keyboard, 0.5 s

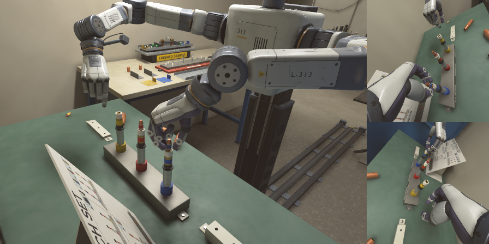R -228 330 715, 0 100 1, 36 1 -93, 12, tips 15 28 124, 15 66 126, 7 43 74, -10 41 66, -22 39 59. L -8 317 473, 0 100 -1, 97 0 -24, 13, tips 15 -33 124, 24 -61 125, 6 -61 125, -10 -41 60, -21 -39 55. Base. Camera 502, 3 48 88, 100 -7 0

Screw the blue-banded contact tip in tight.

L> f1 w1 q44 ring 0 0 3 little 1 0 1
